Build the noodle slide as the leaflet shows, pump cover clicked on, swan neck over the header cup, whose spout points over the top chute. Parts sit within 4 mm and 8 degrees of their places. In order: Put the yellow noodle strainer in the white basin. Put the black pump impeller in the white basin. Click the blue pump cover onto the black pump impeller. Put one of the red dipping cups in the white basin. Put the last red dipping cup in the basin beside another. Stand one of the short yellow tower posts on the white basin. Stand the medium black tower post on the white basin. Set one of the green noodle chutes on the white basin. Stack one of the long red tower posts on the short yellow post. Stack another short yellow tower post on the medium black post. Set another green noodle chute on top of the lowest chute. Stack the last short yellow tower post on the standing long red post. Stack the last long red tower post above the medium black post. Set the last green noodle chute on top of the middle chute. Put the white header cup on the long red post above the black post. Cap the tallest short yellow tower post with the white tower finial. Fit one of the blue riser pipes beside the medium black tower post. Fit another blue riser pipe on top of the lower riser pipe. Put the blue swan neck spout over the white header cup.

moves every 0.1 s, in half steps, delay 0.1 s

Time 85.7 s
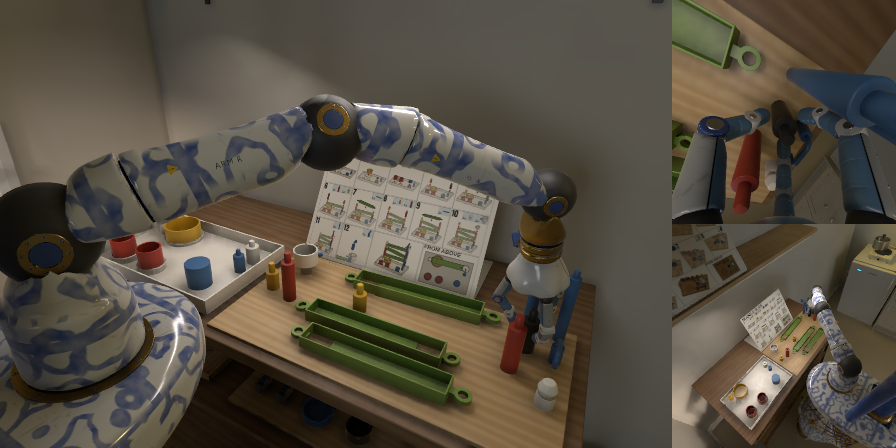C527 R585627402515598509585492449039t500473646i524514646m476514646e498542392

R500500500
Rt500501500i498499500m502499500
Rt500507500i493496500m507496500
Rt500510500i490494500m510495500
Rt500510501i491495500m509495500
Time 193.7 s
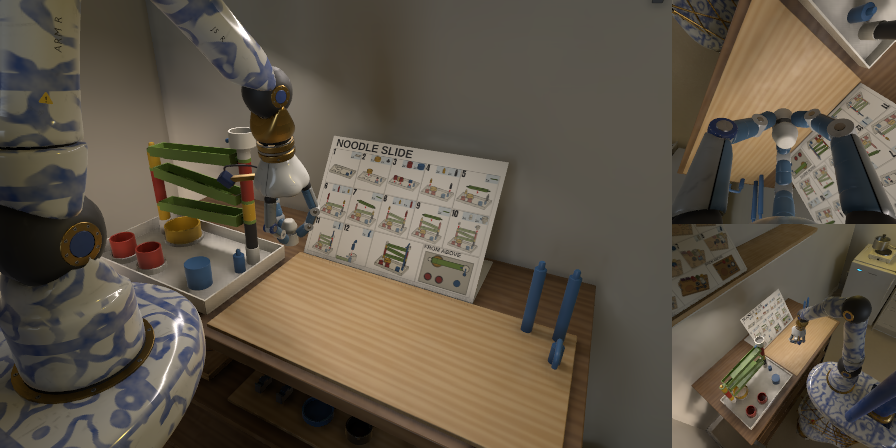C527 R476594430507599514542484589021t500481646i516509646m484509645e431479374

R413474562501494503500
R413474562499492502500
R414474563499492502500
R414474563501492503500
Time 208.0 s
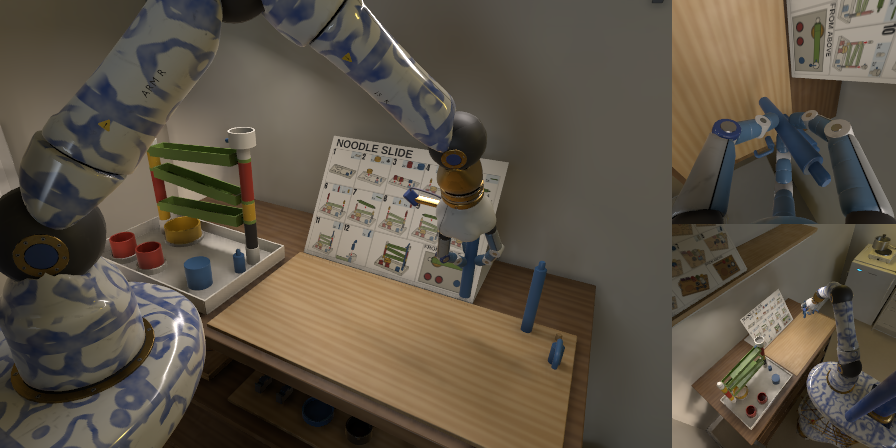C527 R555600414528589536585460533015t500485645i513507645m485508646e473496379

R400500547499468502500
R402500548498468504500
R402498548496468503500
R400498547497468501500
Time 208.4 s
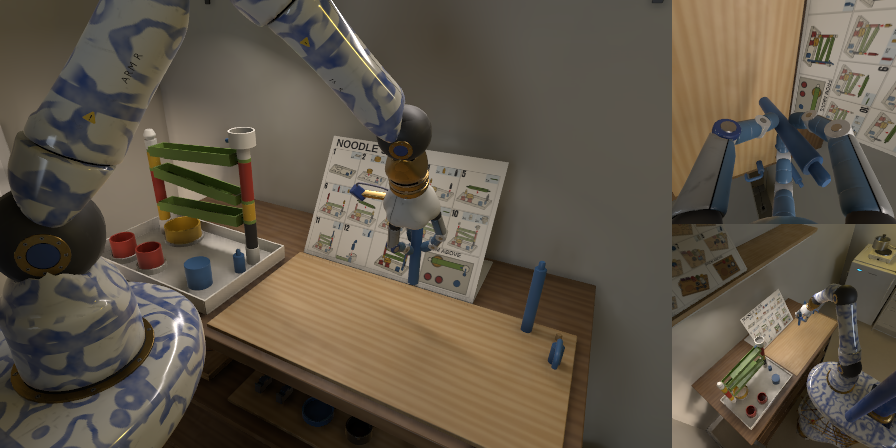C527 R534600424519590540575461553015t500485645i513507645m485508646e464490378

R401498545499468502500
R403498546499468502500
R403498546497468501500
R403498546497470501500
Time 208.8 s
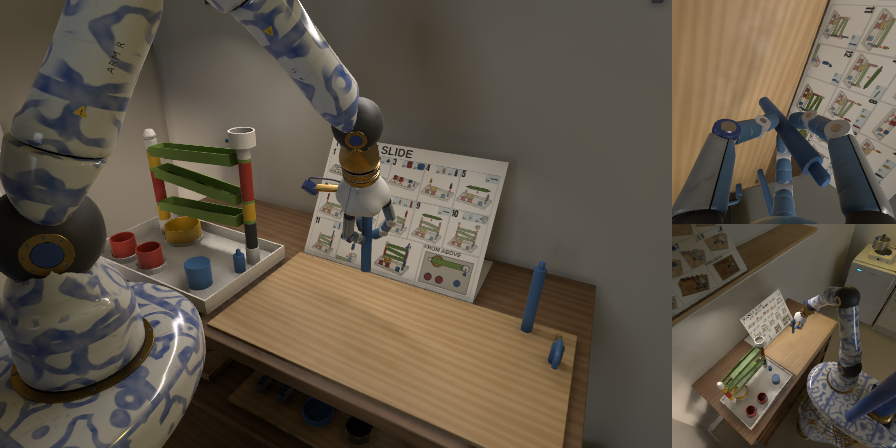C527 R510599436508590542559462571015t500485645i513507645m485508646e454485379

R403498546499470502500
R403498546500468500500
R403498546498468499500
R403498546497468501500
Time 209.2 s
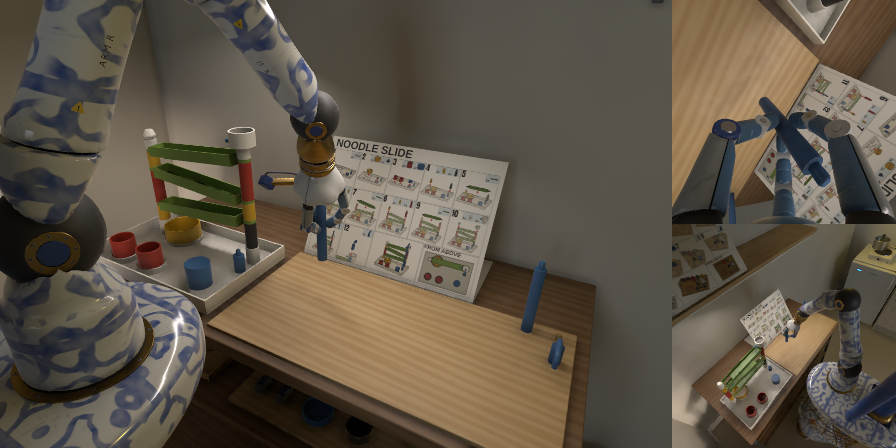C527 R491599444500591542543462582015t500485645i513507645m485508646e450484379

R403498546497470501500
R403500546500470500500
R404500544500470500500
R409504543500470500500
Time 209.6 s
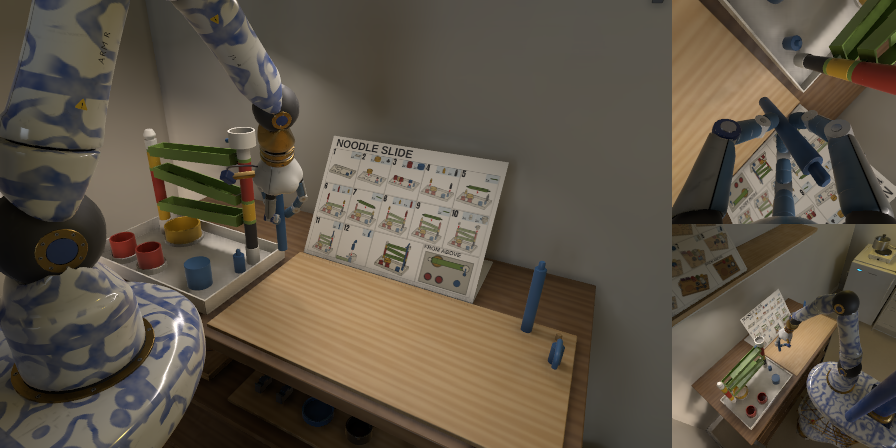C527 R470599454492592539523463590015t500485645i513507645m485508646e444483382

R418512540498472499500
R438520531500480500500i483492490
R463522519500488500500
R483514507
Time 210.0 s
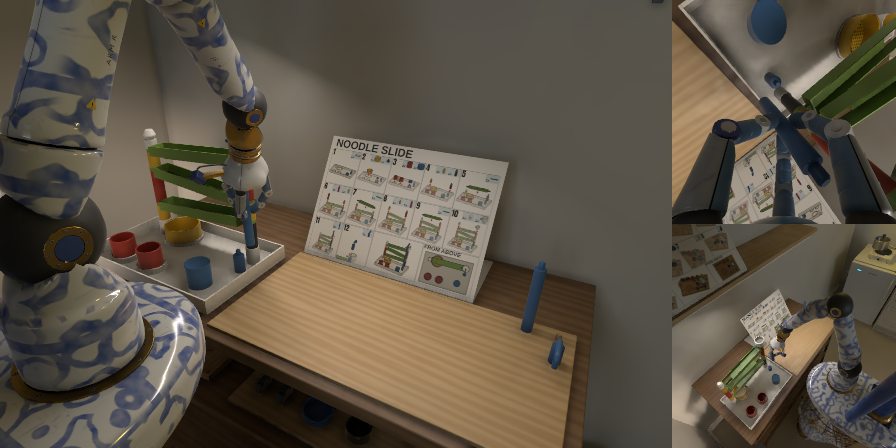C527 R453601463485592536505464593015t500485645i513507645m485508646e443484388

hold
R500500500
hold
hold
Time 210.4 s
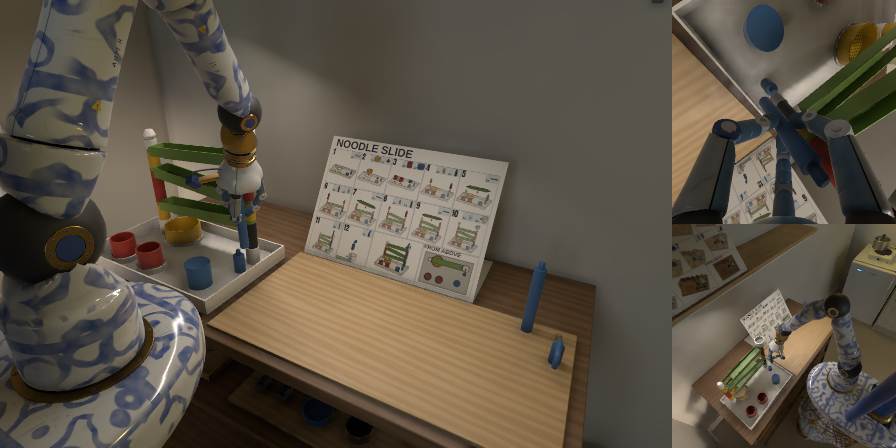C527 R451603464484592536503464593015t500485645i513507645m485508646e443485390

hold
R490500506501500503500
R482502513502500505500
R479506514503500504500
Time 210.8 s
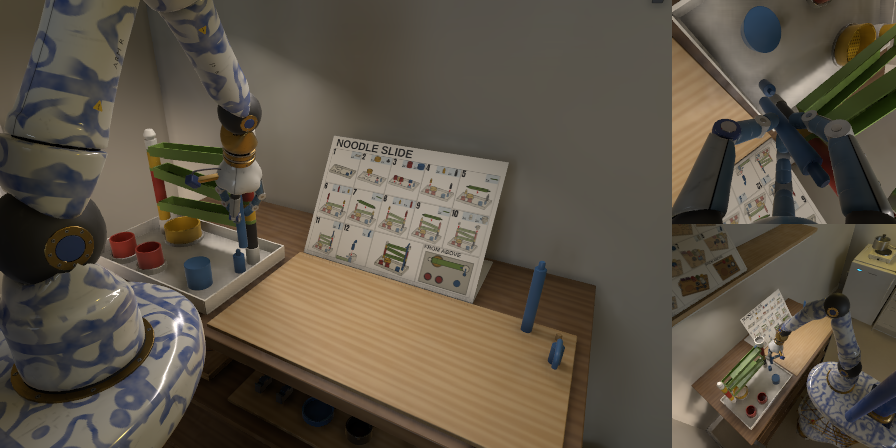C527 R449604465482591536504464593015t500485645i513507645m485508646e444486390

R484508509503500504500
R490506506
R498506504
R499510502
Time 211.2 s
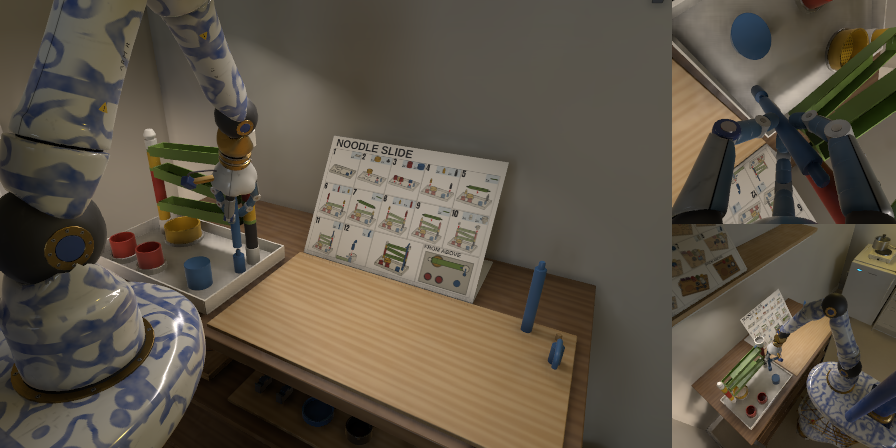C527 R446605467481591537504463593015t500485645i513507645m485508646e445486392

R500514500
R501516498
R501516498
R500512500
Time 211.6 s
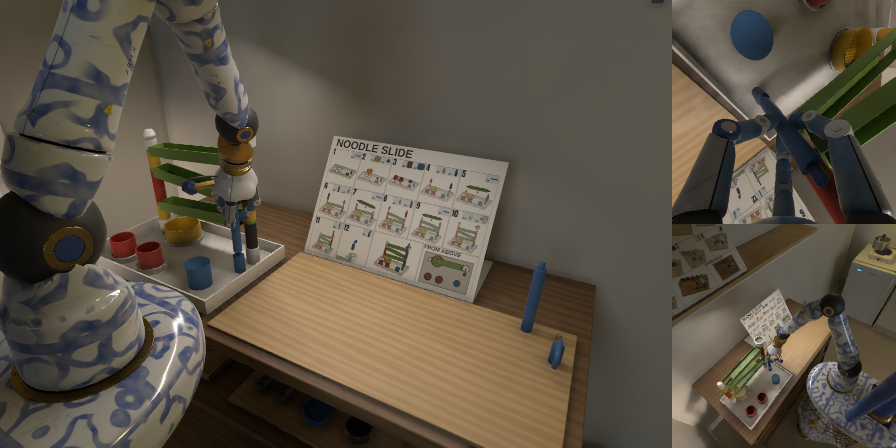C527 R446608467481591537504463593015t500485645i513507645m485508646e446488393

hold
hold
hold
R500504500
R500510500t500510495i488494494m515492492
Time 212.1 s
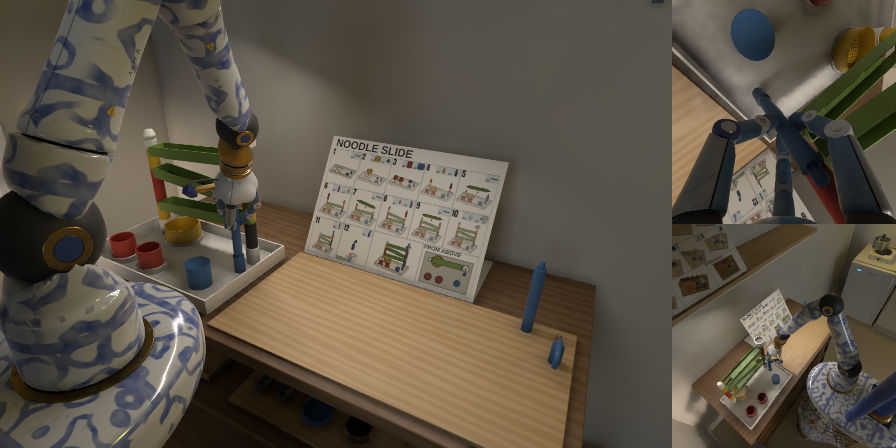C527 R446609467481591537504463593015t500485646i513507645m485508646e447489394

Rt500504498i496498498m505497497
Rt500499500i501500500m499500500
Rt500499500i501500500m499500500
Rt500498500i501501500m499501500
Rt500498500i501501500m499501500
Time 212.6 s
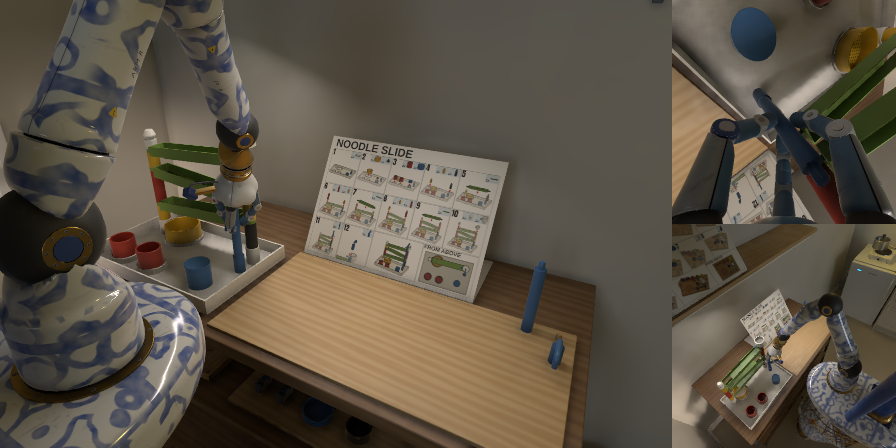C527 R446611467481591537504463593020t500482646i515508646m483509646e448489395

Rt500496500i503502500m497502500
Rt500497500
Rt500497500i503502500
R500496500m499501500
R500476500i502501500m499501500
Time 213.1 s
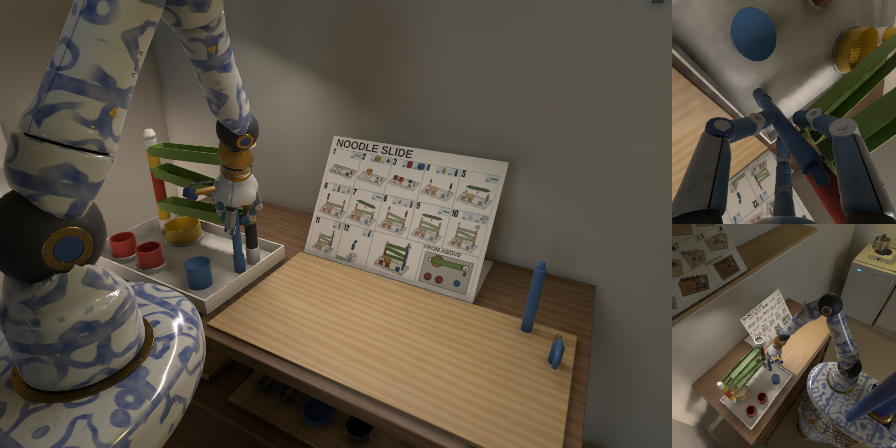C527 R446611467481591537504463593027t500478646i518510646m481510646e448489395

R500454500t500499501i502501501
R500430500
R505418498
R526426489500504500500
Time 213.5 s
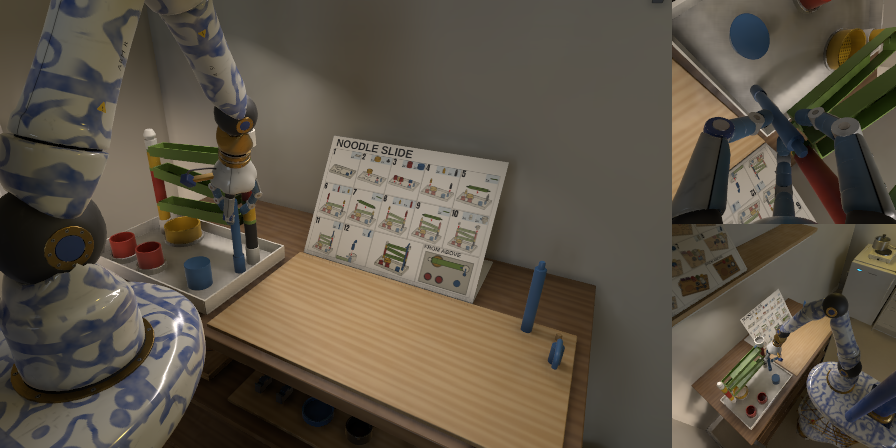C527 R446601467481591538504462593030t500477647i520511646m480511646e443485390

R553440481501510498500
R580464472499514497500
R595486467497516496500
R603498464497518496500
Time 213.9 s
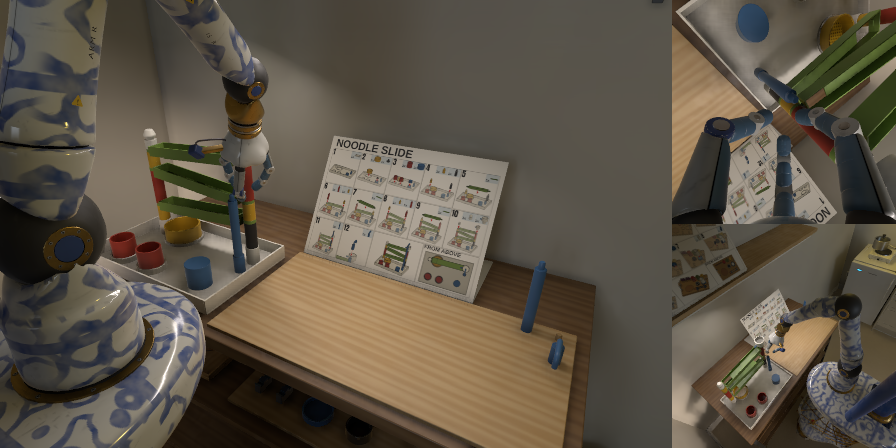C527 R457589463485591539510462592031t500477647i520512647m480511646e438481381

R606502463497520496500
R604504462497520496500
R603504464498520495500
R603502464498520495500
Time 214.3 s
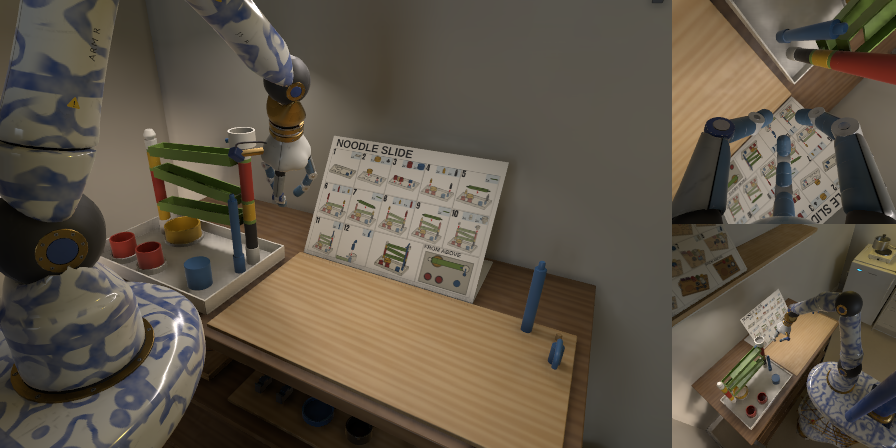C527 R479589455492592539522463590031t500477647i520512647m480511646e443482380

R604502462498520495500
R606504463497518496500e530514511
R604504462497518496500
R603502464498520495500
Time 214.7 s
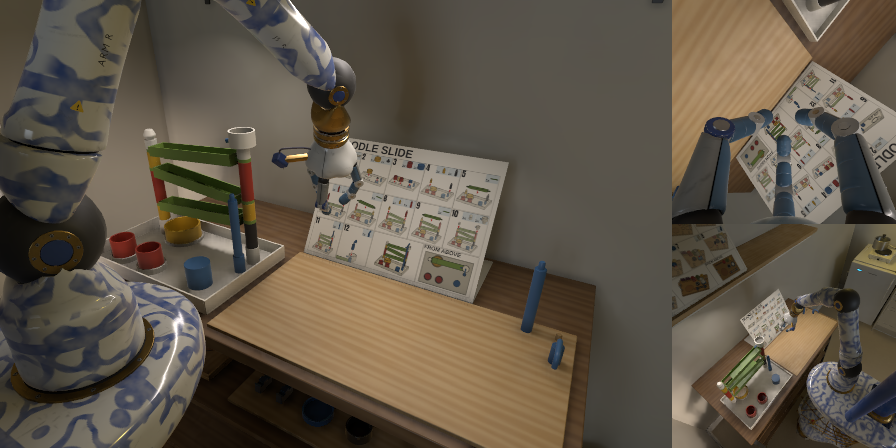C527 R505589446501592538535464587031t500477647i520512647m480511646e452485382

R606502463498520495500
R603504464497520496500
R603504464496520495500
R603502464497520494500
